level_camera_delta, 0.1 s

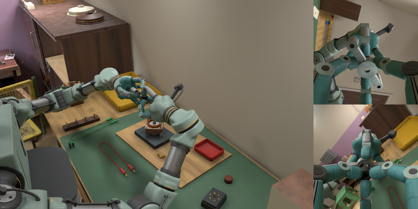R -61 514 925, -57 4 82, 21 97 9, 12, tips 0 -15 132, 12 8 132, -11 6 132. L -76 516 947, 59 -9 -81, 56 -67 48, 24, tips 0 22 146, 16 -9 146, -17 -10 145. Base. Camera 804, -2 51 86, 100 4 0

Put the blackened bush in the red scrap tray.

R505499492500500500502t500522480i471483466m527484469 L500500500500500500485t500471483i472520479m528521478 B500500500
